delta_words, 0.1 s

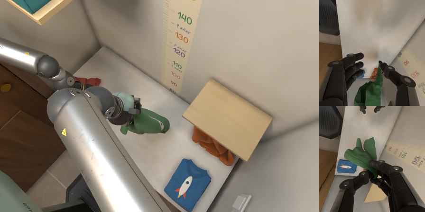R -87 632 220, 19 95 26, 19 -29 94, 0, tips 0 -4 142, 23 3 144, 0 12 148, -23 2 144. L -257 887 346, 39 92 -3, 44 -16 88, 40, tips 0 29 145, 23 -28 147, 0 -28 146, -23 -28 147. Base. Camera 1176, 1 94 35, 100 -1 0

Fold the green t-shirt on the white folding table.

R right 7 down 7 away 9 tipaway 0t500506497i500501500m500489496r500500500 L right 4 down 3 away 6 tipaway 0t500500500i500500500m500500500r500500500 B498500500
